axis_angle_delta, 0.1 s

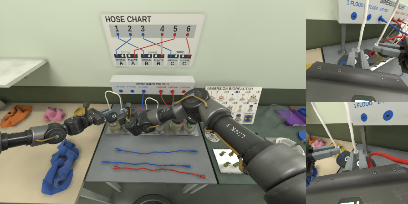R 611 192 230, 80 49 -36, 52 -85 0, 12. L 611 278 230, 77 -53 -35, -56 -83 1, 12. Base. Head 0 45. Camera 134 -1 782, 71 0 -71, 0 -100 0

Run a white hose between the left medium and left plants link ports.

right position: 0.7 0.7 -1.8; rotation: -0.15 -0.40 0.91 0.3; gripper: 0.0
left position: 0.6 -0.4 -1.8; rotation: 0.28 0.62 0.74 0.2; gripper: 0.0
base: 0.0 0.0 0.0
